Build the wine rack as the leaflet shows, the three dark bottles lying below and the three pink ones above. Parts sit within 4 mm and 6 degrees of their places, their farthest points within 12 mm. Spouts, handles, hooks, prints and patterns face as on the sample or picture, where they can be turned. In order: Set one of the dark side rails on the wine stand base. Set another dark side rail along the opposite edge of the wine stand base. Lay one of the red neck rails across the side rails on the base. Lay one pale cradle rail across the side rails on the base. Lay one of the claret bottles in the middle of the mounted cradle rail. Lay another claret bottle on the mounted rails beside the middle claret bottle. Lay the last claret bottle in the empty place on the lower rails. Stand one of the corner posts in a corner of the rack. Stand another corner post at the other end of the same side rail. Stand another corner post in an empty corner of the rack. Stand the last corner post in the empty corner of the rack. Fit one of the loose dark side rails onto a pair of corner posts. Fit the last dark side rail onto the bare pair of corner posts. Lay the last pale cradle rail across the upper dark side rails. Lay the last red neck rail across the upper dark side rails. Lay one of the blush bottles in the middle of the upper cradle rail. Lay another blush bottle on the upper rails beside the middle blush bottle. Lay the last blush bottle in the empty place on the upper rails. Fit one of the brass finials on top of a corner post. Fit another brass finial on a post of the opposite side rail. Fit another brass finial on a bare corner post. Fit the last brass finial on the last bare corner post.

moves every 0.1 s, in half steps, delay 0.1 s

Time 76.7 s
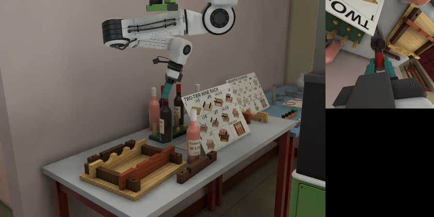C516 R498591614465594498505500400027e456515565

R501526485
R501510492
hold
R500498500
hold
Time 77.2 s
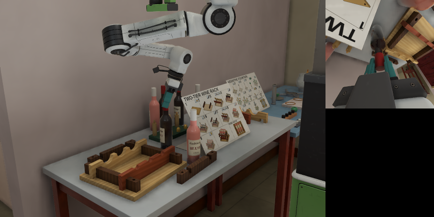C516 R498598610466594497507500400027e456520562

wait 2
R500502500
R500508500
R500508500
R502506501
hold
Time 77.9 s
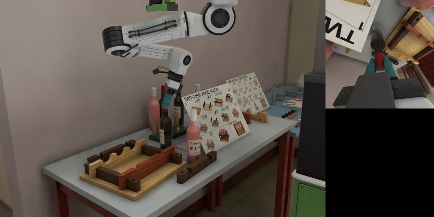C516 R498600610465594497507500400027e457521562

hold
hold
R501500498500498500514
hold
hold
hold
